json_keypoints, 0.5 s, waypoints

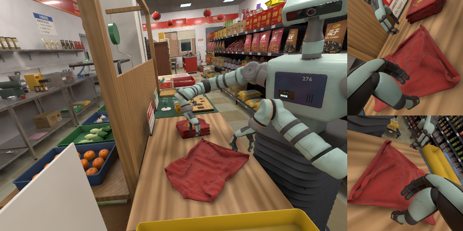R 434 -281 914, 4 -8 -100, 2 100 -8, 36, tips 12 15 104, 18 64 105, 3 64 105. L 348 -40 914, -2 9 -100, -63 77 8, 37, tips 12 -14 104, 18 -64 106, 4 -64 105. Base. Camera 840 373 1333, -39 -84 -37, -89 45 -10
{"right": {"points": [429.2, -270.9, 1033.9, 433.5, -308.9, 916.8, 434.9, -253.0, 912.1], "thumb": [12.4, 15.2, 104.4], "index": [17.6, 63.7, 105.3], "middle": [3.5, 63.9, 105.4]}, "left": {"points": [350.4, -50.1, 1033.4, 330.0, -17.6, 916.1, 366.2, -61.7, 911.6], "thumb": [12.4, -14.4, 104.3], "index": [17.8, -64.2, 105.5], "middle": [3.5, -64.2, 105.4]}, "base": [0.0, 0.0, 0.000]}

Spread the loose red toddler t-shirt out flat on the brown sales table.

{"right": {"points": [392.5, -285.3, 1024.0, 400.4, -324.9, 907.6, 394.5, -269.3, 901.8], "thumb": [12.5, 14.9, 104.4], "index": [17.6, 63.8, 105.3], "middle": [3.6, 63.8, 104.8]}, "left": {"points": [314.0, -64.3, 1024.0, 294.4, -27.9, 907.8, 324.9, -76.0, 901.7], "thumb": [12.3, -14.6, 104.4], "index": [17.9, -64.8, 105.5], "middle": [3.0, -64.6, 105.4]}, "base": [0.0, 0.2, 0.000]}
